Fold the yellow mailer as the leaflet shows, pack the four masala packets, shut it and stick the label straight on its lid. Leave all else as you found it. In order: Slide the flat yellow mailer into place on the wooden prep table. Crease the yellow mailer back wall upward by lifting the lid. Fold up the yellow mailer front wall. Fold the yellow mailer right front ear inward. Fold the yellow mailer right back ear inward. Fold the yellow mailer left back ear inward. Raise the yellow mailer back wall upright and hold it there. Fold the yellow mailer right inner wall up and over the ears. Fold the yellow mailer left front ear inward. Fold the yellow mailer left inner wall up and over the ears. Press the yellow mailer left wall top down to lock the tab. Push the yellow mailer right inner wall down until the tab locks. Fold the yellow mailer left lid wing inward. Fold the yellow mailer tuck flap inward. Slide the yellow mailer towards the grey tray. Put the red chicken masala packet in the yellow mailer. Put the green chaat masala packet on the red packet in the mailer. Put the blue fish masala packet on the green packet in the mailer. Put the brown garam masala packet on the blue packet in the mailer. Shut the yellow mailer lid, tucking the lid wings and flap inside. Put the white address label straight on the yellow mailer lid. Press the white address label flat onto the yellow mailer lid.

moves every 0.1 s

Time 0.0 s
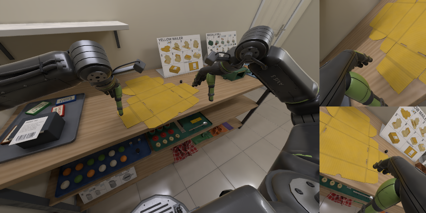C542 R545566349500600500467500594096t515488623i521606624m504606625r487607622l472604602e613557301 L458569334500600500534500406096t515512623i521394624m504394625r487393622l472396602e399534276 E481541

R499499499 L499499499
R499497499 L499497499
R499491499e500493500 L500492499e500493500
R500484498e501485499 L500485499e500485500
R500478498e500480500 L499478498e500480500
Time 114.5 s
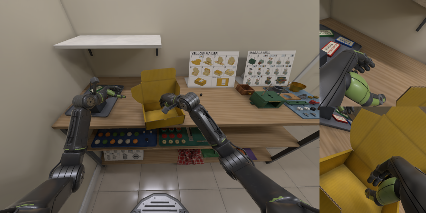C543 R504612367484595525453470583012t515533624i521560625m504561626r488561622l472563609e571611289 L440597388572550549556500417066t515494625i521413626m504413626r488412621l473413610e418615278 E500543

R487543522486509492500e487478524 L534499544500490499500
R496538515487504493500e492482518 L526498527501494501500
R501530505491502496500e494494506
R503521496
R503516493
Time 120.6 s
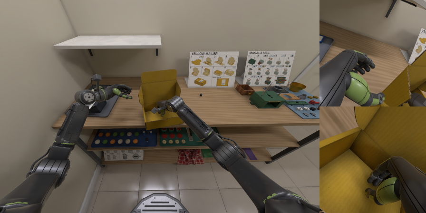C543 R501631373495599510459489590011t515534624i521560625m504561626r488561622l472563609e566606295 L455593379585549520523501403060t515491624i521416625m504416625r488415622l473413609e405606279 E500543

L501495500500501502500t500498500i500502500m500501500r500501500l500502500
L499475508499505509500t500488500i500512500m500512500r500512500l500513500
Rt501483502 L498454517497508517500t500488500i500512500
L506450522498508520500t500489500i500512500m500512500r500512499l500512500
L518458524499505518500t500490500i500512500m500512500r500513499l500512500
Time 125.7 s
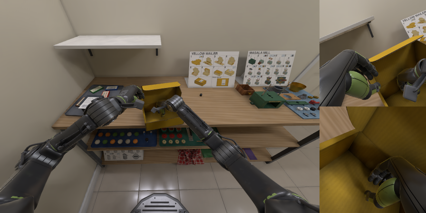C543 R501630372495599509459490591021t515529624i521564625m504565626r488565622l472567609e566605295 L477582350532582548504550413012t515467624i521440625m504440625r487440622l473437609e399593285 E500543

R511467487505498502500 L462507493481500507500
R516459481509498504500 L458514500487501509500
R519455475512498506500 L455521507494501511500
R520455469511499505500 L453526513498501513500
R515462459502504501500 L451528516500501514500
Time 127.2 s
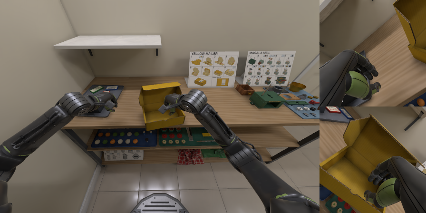C543 R511600349492598518464480591020t515529624i521564625m504565626r488565622l472567609e578604292 L437599354503596526493526404012t515467624i521440625m504440625r488439622l473437609e381584268 E500543

hold
L501499499
hold
Lt500502501i500496501m500499500
Lt500517502i501478501m500487501r500495501l500499500
Lt500542499i501453495m499463500r499480502l498488501
Lt500558487i500442484m500445491r499454496l497471498
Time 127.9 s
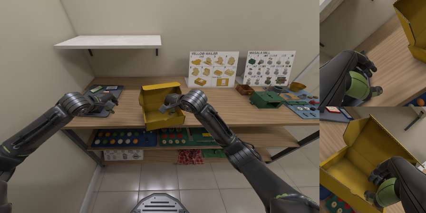C543 R511600349492598518464480591020t515529624i521564625m504565626r488565622l472567609e578604292 L437599354503596526493526404032t515476626i521426627m504432626r488436622l472436609e381584268 E500543

Lt500551481i499458484m500447483r500440484l495451484
Lt499530482i499478488r501456484l498453476
Lt500512490i500490492l500472482
Lt500504496i500494496m500494496r500490493l502488488
Ll501495494
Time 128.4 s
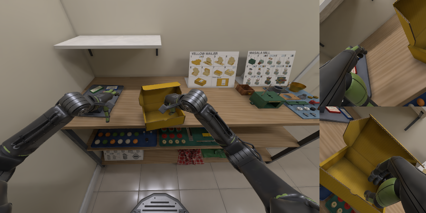C543 R511600349492598518464480591020t515529624i521564625m504565626r488565622l472567609e578604292 L437599354503596526493526404096t515536607i521372608m504372610r488373607l469379588e381584268 E500543

Lm500498498r500496497
Le508516501
Le517530502
Ll500499499e521534502
Le524532503
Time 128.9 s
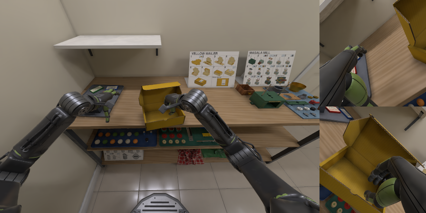C543 R511600349492598518464480591020t515529624i521564625m504565626r488565622l472567609e578604293 L437599354504596526493526404096t515536606i521370607m504370608r487369604l469375584e386594269 E500543

Le527532503
Le530531504
L500499499e533529505
Le536527505
Le538524506
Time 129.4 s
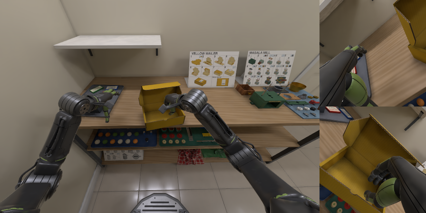C543 R511600349492598518464480591020t515529624i521564625m504565626r488565622l472567609e578604293 L437599354504596526492526404096t515536606i521370607m504370608r487369604l469375583e403610271 E500543

Le540522507
Le542519507
L501499499e533512505
Le516505503
hold
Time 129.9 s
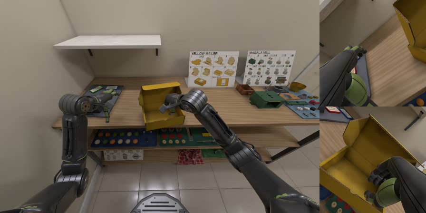C543 R511600349492598518464480591020t515529624i521564625m504565626r488565622l472567609e578604292 L437599354503596526492526404096t515536606i521370607m504370608r487369604l469375583e420618274 E500543

hold
hold
R502514497500501500500t500497500i500504500m500503499r500503500l500503500
R503530496t500494500i500506500m500506499r500506500l500506500
R502535496m500505500
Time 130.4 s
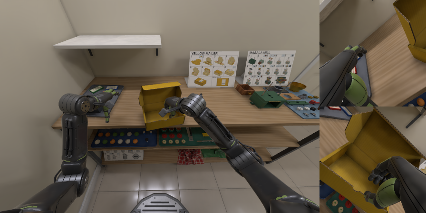C543 R512606348492598518465480592026t515526624i521567625m504567625r488568622l472569609e580607289 L437599354503596526492526404096t515536606i521370607m504370608r487369604l469375583e420618274 E500543

R501533498
R500531500t500499500
R500528500e506508487
R500517499
R501505499
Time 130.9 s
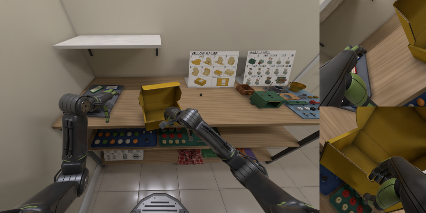C543 R512621348492598518465480592032t515523624i521570625m504570625r488571622l472572609e582613281 L437599354503596526492526404096t515536606i521370607m504370608r487369604l469375583e420618274 E500543

hold
hold
R500499499t500504500i500496500m500495500r500495500l500495500
hold
Rt500504500i500496500m500494499r500495500l500495500
Rt500503500i500496500m500494499r500495500l500495500
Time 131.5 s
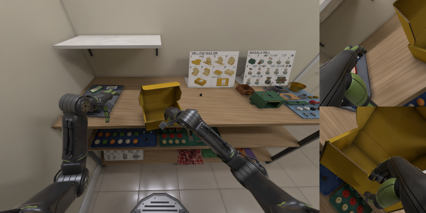C543 R512622348492598518465480592025t515526624i521566625m504566625r488566622l472568609e582613281 L437599354503596526492526404096t515536606i521370607m504370608r487369604l469375583e420618274 E500543

Rt500503500i500496500m500495500r500495500l500495500
Rt500503500i500496500m500496500r500495500l500495500
Rt500504500i500496500m500496500r500495500l501495500
Rt500504500i500496500m500495500r500495500l501495500
Rt500504500i500496500r500495500l500495500
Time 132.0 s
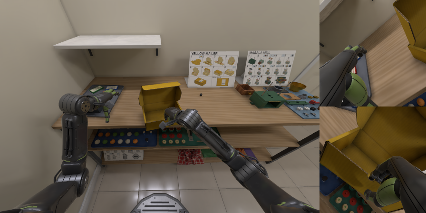C543 R512622348492598518465480592014t515531624i521561625m504559625r488559622l472561609e582613281 L437599354503596526492526404096t515536606i521370607m504370608r487369604l469375583e420618274 E500543

Rt500504500i500496500m500495500r500495500l500496500
Rt500504500i500496500m500495500r500495500l500496500
Rt500504500i500495500m500495500r500496500l500496500
Rt500504500i500495500
Rt499504500i500495500
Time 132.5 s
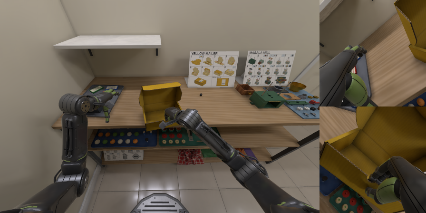C543 R512622348492598518465480592001t516537624i521554626m504552626r488552622l472553609e582613281 L437599354503596526492526404096t515536606i521370607m504370608r487369604l469375583e420618274 E500543

Rt500502499i500498499r500495500l500496500
Rt501510496i499495497m501497498r500496500
Rt502517493i499491496m501495497
Rt502520492i499491496m501495497r501496498
R499499498500501500500t502518493
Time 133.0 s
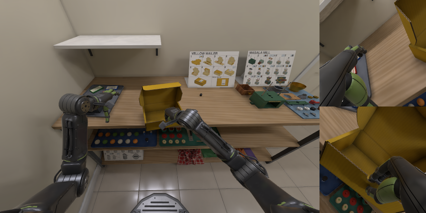C543 R512622348492598518465480592000t516539624i521553625m504551625r487549622l472550609e582613281 L437599354503596526492526404096t515536606i521370607m504370608r487369604l469375583e420618274 E500543

R492499492500506500500i499490496m500495498
R484499484500512499500t501517493
R479499481500516499500r500498499
R480499481500515500500
R488499488500509500500
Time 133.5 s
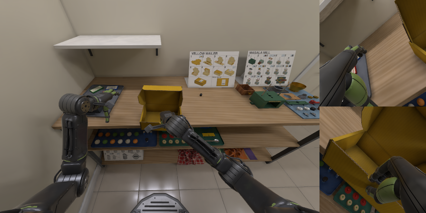C543 R504622341497598519484481597000t516539623i520553625m504550625r487548622l472549609e570617281 L437599354503596526492526404096t515536606i521370607m504370608r487369604l469375583e420618274 E500543

hold
hold
hold
hold
hold
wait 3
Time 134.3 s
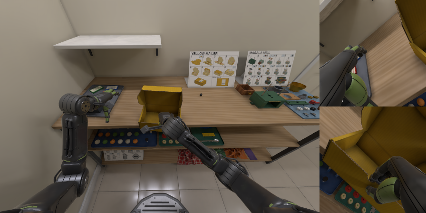C543 R503622340497598519487481597000t516539623i520553625m504550625r487548622l472549609e569618281 L437599354503596526492526404096t515536606i521370607m504370608r487369604l469375583e420618274 E500543

B503501499
B511506497
B522512493
B533518489
R498501504 B542522487
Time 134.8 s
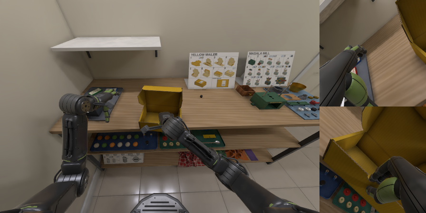C543 R503621341497598520487480597000t516539623i520553625m504550625r487547622l472549609e568618283 L437598355503596527492527404096t515536606i521370607m504370608r487369604l469375583e419618276 E500543

B550526485
B554528483
B555529482
B554528483
Rt500516494i500489495r501498499 B551527485
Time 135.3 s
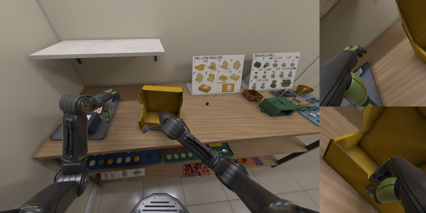C543 R503622340497598519487481597000t516539623i520553625m504550625r487547622l472549609e569617281 L437599354503596526492526404096t515536606i521370607m504370608r487369604l469375583e421618274 E500543

B545524486
B536519488
B526514491
B515508495
hold
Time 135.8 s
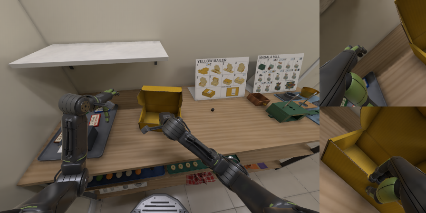C543 R504621339497598519487481597000t516539624i522553625m504550625r488548622l472549609e569618280 L438599353503596526492526404096t515536606i521370607m504370608r487369604l469375583e421618273 E500543

hold
hold
hold
hold
hold
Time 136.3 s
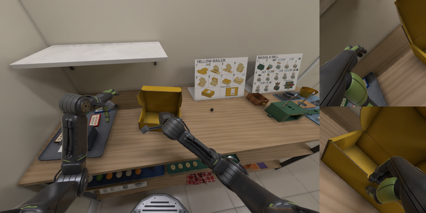C543 R503622340497598519487481597000t516539624i522553625m504550625r488548622l472549609e569618281 L437599354503596526492526404096t515536606i521370607m504370608r487369604l469375583e420618274 E500543

hold
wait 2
R501499499
Rt500510497i499494498m500498499r500499499
Rt500502500i500499500m500499500r500499500
Rt500498500i500502500m500502500r500502500l500502500
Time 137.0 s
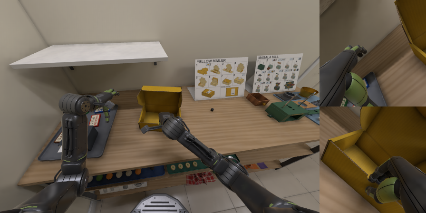C543 R503621340497598519487481597000t516538624i522554625m504551625r488548622l472549609e569618281 L437599354503596526492526404096t515536606i521370607m504370608r487369604l469375583e420618274 E500543

Rt500496500i500504500m500504500r500504500l500504500
Rt500492499i500508499m500514501r500511500l499508500
Rt499478500i500520500m500522501r500526500l499522501
Rt499483500m500518499
Rt499490500m500512499r500514500l500515500
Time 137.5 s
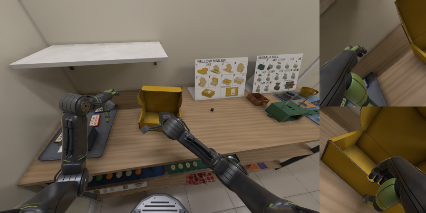C543 R503621340497598519487481597039t515519624i522573625m504572625r488573622l471571610e569618281 L437599354503596526492526404096t515536606i521370607m504370608r487369604l469375583e420618274 E500543

Rt500498500r500505500l501509499
Rl501506499
hold
Rl501501500
R500492499500501500500
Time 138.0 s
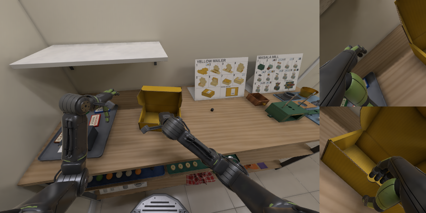C543 R503621340498598519487481597042t515518624i522575625m504576625r488575622l472578609e569618281 L437599354503596526492526404096t515536606i521370607m504370608r487369604l469375583e420618274 E500543

R500474498500504500500
R500458497500505500500e485483524
R502451497500504500500e495470534
R512457499500500502500e514468529
R533475501501494505500e539485505
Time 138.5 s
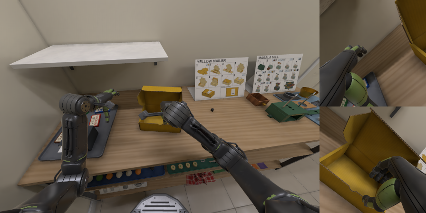C543 R505602340497598520492480598042t515518624i522575625m504576625r488575622l473578609e567607293 L437599354503596526492526404096t515536606i521370607m504370608r487369604l469375583e421618274 E500543

R550490502501489507500e557500481
R558496502502486508500
R560496502502486508500
R559498502502486507500
R558498502502486508500
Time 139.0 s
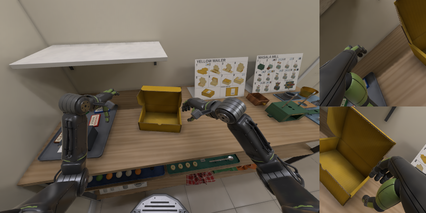C543 R536599342478596519469475592042t515518624i522575625m504576625r488575622l473578609e600606276 L437599354503596526492527404096t515536606i521370607m504370608r487369604l469375583e420618274 E500543

R558498502502486508500
R558497502502486508500
R557497502502486508500e526486467
R548497502502488507500
R525498501
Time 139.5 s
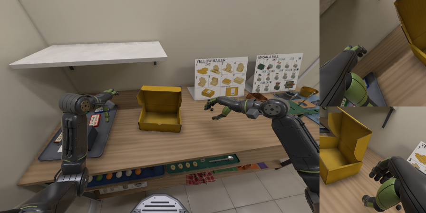C543 R563598343462591514453468582042t515518624i522575625m504576625r488575622l473578609e618598256 L437599354503596526492526404096t515536606i521370607m504370608r487369604l469375583e420618274 E500543

R505499499501498501500
hold
hold
L485504501500512504500t500494506i500511509m500509509r500510508l502508509
R499499499 L471509503500523508500t500488509i500513510m500512510r500512510l503510511
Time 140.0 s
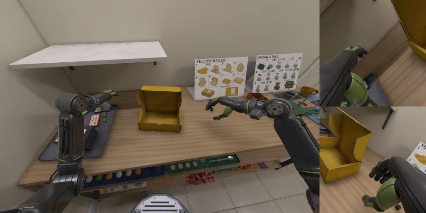C543 R564598343461591514452467581042t515518624i522575625m504576625r488575622l473578609e618598255 L435600354502597526485526405096t515535608i521372609m504372610r488371606l470376585e417618273 E500543

L464511503500527509500t500488509i500514510m500512509r500512510l502510511
L464512503500528509500t500491506i500514508m500513508r500512508l501511509
L465511503500527509500t500495503i500512507m500512507r500513508l500511508
L466510503500527510500t500496502i500511506m500511506r500513506l500510507e478483500
L466511503500528510500t500496502i500510504m500511503r500512503l500510506e481481504
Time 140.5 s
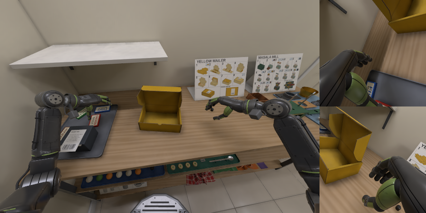C543 R564598343461591514452467581042t515518624i522575625m504576625r488575622l473578609e618598256 L414607357497597525432516429096t515521618i521394624m504393625r488394621l472396602e401610270 E500543

L466511503500528510500t500495503i500511502m500511501r500512501e482479507
L466511502500527510500t500492504m500506500r500505500l500505503e484477510
L467511503500526509500t500493504i500504500m500506500r500504500e488476513
L471517504497524506500t500489504r500502500l500502501
L478521503494519504500t500490502
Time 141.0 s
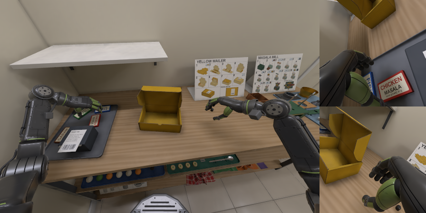C543 R564599343461591514452467581042t515518624i522575625m504576625r488575622l473578609e618598255 L397615359496597523405503468090t515509624i521404626m504404625r488403622l472403606e394597276 E500543

L487514501496511502500t500491501
Lt500495501i500502500m500501500
Lt501488502i500507501m500504501
Lt500499500i500500499m500500501
L501502499i500498499m500499500
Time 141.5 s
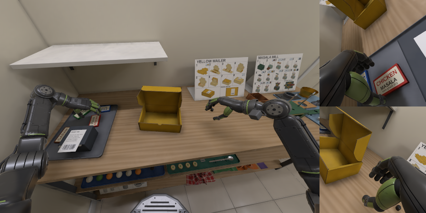C543 R564599343461591514452467581042t515518624i522575625m504576625r488575622l473578609e618598255 L395618359496598521404501474076t515498625i521408626m504406626r488404622l472403606e393594279 E500543

L502516497500501500500i500496499
L503529495500502500500
L503530496
L502524498
L501513499
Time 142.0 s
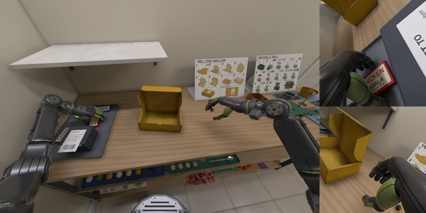C543 R564599343461591514452467581042t515518624i522575625m504576625r488575622l473578609e618598255 L396631357496598521403501475082t514502624i521405625m504405625r488404622l472403606e395599276 E500543

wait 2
L500501499t501499500
Lt501494500i500508500m500506500r500505500l501511503
Lt501488500i500514500m500512500r500511500l501520503
Lt501487500m500512500r500511500l501519502
Lt501487500i500514500m500512500r500511500l500513500
